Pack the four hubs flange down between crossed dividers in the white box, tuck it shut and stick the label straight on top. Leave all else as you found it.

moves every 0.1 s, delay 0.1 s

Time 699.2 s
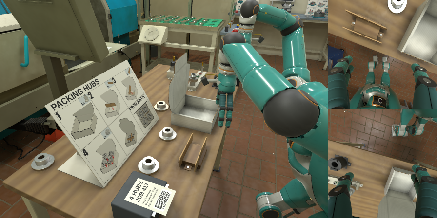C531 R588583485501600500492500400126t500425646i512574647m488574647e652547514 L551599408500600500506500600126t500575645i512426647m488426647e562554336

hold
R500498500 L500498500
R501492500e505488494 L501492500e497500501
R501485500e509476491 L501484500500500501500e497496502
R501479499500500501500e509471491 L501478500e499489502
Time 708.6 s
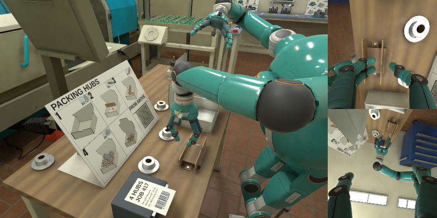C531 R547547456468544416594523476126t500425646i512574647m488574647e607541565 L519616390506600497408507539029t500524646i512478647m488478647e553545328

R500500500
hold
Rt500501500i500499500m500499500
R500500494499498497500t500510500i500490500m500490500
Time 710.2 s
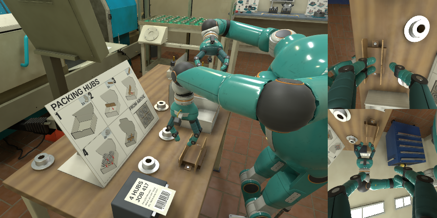C531 R547571436494546412600497492057t500457646i512531647m488531647e583555554 L519616390506600497408507539029t500524646i512478647m488478647e553545328

R500500500t500511500i500495500m500495500
Rt500512500i500496500m500496500
Rt500512500
Rt500504499i500495499m500495499
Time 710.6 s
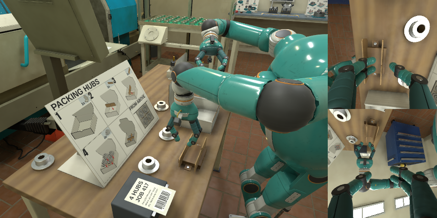C531 R547571436495546412600497492037t500471646i512524647m488524647e583555554 L519616390506600497408507539029t500524646i512478647m488478647e553545328

Rt500501500i500499500m500499500
Rt500504499i500497499m500497499
Rt500500501i500501500m500501500 L501507499
Rt500503500i500498500m500498500 L502516498500500501500
Rt500510497i500493498m500493498 L502521498
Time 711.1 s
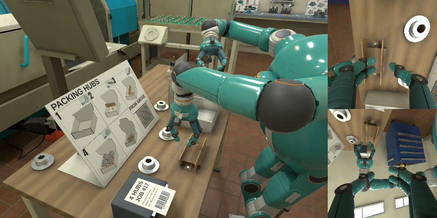C531 R547571436495546412600497492031t500473645i512522646m488522646e583555554 L519619390506600497408507539029t500524646i512478647m488478647e553547328

Rt500502499i500500501m500500501 L502520499
Rt500500501i500503501m500503501 L501518499
L501516499501499500500
L500511499
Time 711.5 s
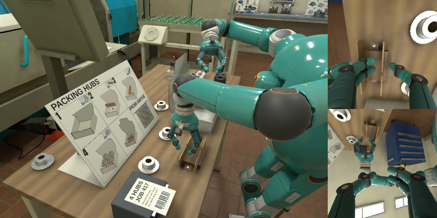C531 R547571436495546412600497492027t500477645i512521647m488521647e583555554 L520627389505600497408506539029t500524646i512478647m488478647e553551328

L500504500500500500500
hold
Lt500497500i500502500m500502500
Lt500494500i500505500m500505500
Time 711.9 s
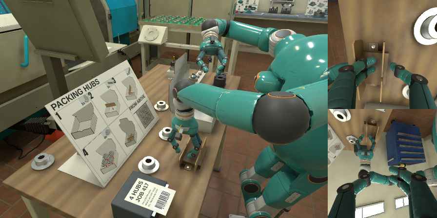C531 R547571436495546412600497492029t500476646i512522647m488522647e583555554 L520629389505600498408506539028t500524646i512478647m488478647e552551328

Lt500494500i500505500m500505500
Lt500494500i500505500m500505500
Lt500494500i500505500m500505500
Lt500494500i500505500m500505500
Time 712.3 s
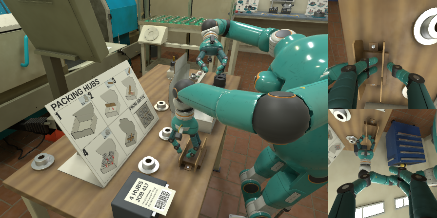C531 R547571436495546412600497492029t500476646i512522647m488522647e583555554 L520629389505600498408506539016t500517646i512483647m488483647e552551328

Lt500494500i500506500m500506500
Lt500494500i500506500m500506500
Lt500494500i500506500m500506500
Lt500495500i500506500m500506500
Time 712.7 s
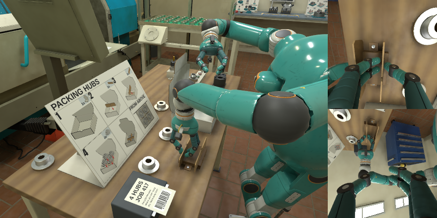C531 R547571436495546412600497492029t500476646i512522647m488522647e583555554 L520629389505600498408506539003t500510646i512490647m488490647e552551328

Lt500498499i500503499m500503499
Lt500494497i500504498m500504498
Lt500489494i500507496m500507496
Lt500486492i500509495m500509495
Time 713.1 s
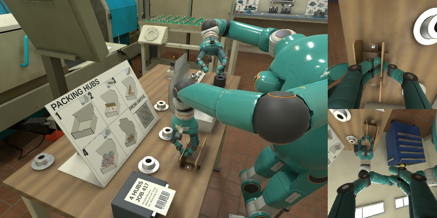C531 R547571436495546412600497492029t500476646i512522647m488522647e583555554 L520629389505600498408506539000t500508646i512492647m488492647e552551328

Li500509496m500509496
Lt500487494i500510496m500510496
L501490500
L501477500
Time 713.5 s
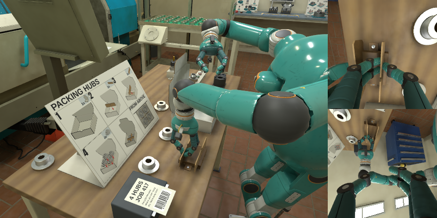C531 R547571436495546412600497492029t500476646i512522647m488522647e583555554 L520628389505600498408506539000t500507645i512492646m488492646e553551327

L501470500506499498500
L502470500514498494500
L505471502520496491500
L510471506525496490500
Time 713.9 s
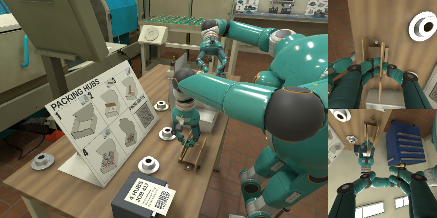C531 R547571436495546412600497492029t500476646i512522647m488522647e583555554 L521616389511599512407506537000t500507645i512492646m488492646e558547321

L515473510529495490500
L519475513531495490500
L521477515531495491500
L522479516531495491500
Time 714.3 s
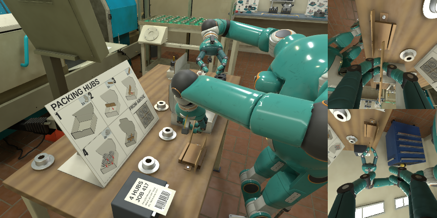C531 R547571436495546412600497492029t500476646i512522647m488522647e583555554 L528603395522581554405505532000t500507645i512492646m488492646e569549310

L523482517532495491500e525507481
L523484517533494492500
R498497490 L521487515532494493500
R496492477 L518490512532495493500
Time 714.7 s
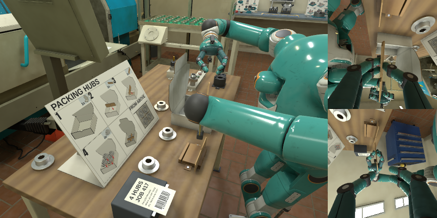C531 R547571436494546412600497492029t500476646i512522647m488522647e582555553 L538594404524544587403502526000t500507645i512492646m488492646e579554303

R495490471501499500500 L513494508530496494500
R494490471 L508498505527496496500
R496493480 L504499503518497498500
R499497492 L501500501507498499500
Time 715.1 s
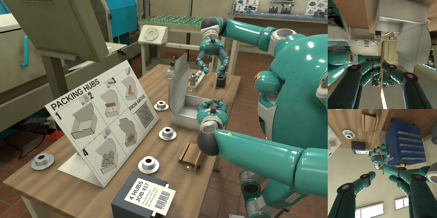C531 R545566424496547412600497494029t500476646i512522647m488522647e573551544 L543591407519503598402500519000t500507645i512492646m488492646e582565301

hold
hold
hold
L500500500
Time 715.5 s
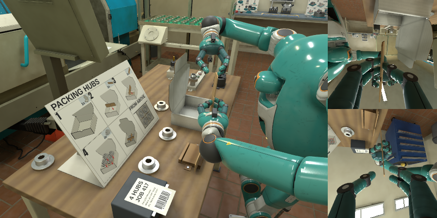C531 R544566423495547412600497493029t500476646i512522647m488522647e573551544 L543591407518500598402500518000t500507645i512492646m488492646e583565301

hold
hold
R501505491
R502511481
R502512478500500499500
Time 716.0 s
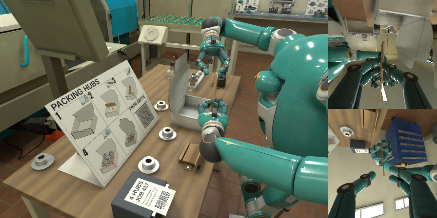C531 R545569419495547412600497493029t500476646i512522647m488522647e571551541 L543591407518500598402500518000t500507645i512492646m488492646e582565301

R500510482
R499506490
R500502497
hold
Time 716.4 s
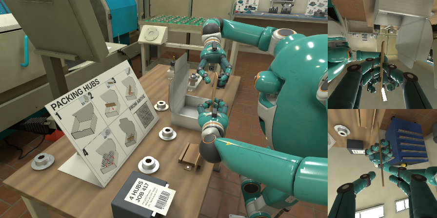C531 R545571414496547412600497493029t500476646i512522647m488522647e568551537 L543591407518500598402500518000t500507645i512492646m488492646e582565301

Rt500505500i500496500m500496500
Rt500506500i500495500m500495500
Rt500506500i500495500m500495500
Rt500506500i500495500m500495500
Rt500506500i500495500m500495500
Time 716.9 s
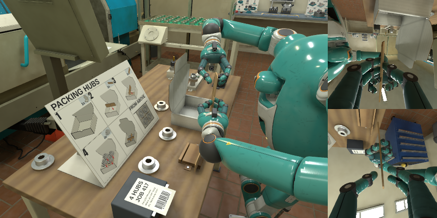C531 R545571414496547412600497493019t500482646i512518647m488518647e568551537 L543591407518500598402500518000t500507645i512492646m488492646e582565301

Rt500506500i500495500m500495500
Rt500506500i500495500m500495500
Rt500506500i500495500m500495500
Rt500506500i500495500m500495500
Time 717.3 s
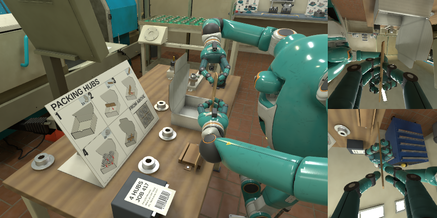C531 R545571414496547412600497493006t500490646i512512647m488512647e568551537 L543591407518500598402500518000t500507645i512492646m488492646e582565301

Ri500494500m500494500
Rt500501500i500494500m500499500
Rt500505498i500498499m500497499
Rt500510495i500495497m500494497
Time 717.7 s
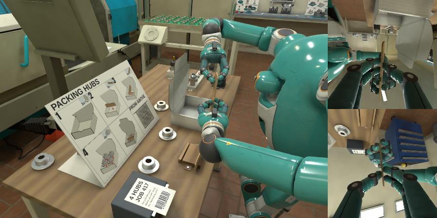C531 R545571414496547412600497493000t500491647i512508648m488510648e568551537 L543591407518500598402500518000t500507645i512492646m488492646e582565301

Rt500515492i500492495m500490495
Ri500490495m500489495
Rt500514493 Lt500491496i500508497m500508497
Lt500497499i500503499m500503499
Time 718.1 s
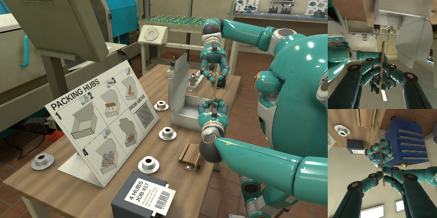C531 R545571414496547412600497493000t500494645i512508646m488509647e568551537 L543591407518500598402500518000t500507645i512492646m488492646e582565301

Lt500501500i500499500m500499500
Lt500502500i500498500m500498500
Lt500503500i500497500m500497500
Lt500504500i500496500m500496500
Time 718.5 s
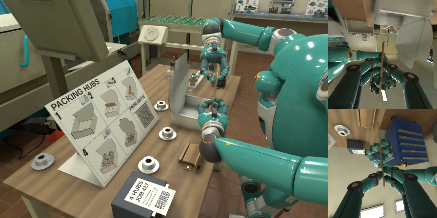C531 R545571414496547412600497493000t500494645i512508647m488509647e568551537 L543591407518500598402500518003t500510646i512490647m488490647e582565301

Lt500508500i500493500m500493500
hold
hold
hold
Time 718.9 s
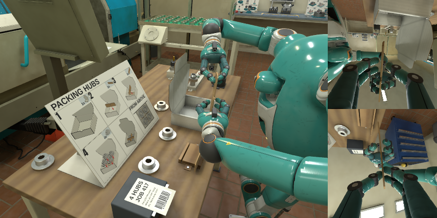C531 R545571414496547412600497493000t500494645i512508647m488509647e568551537 L543591407518500598402500518017t500517646i512483647m488483647e582565301

hold
hold
L498500485t500507500i500494500m500494500
R500500501501499500500 L494500469499501500500
R502499508508494501500 L490503460489503502500
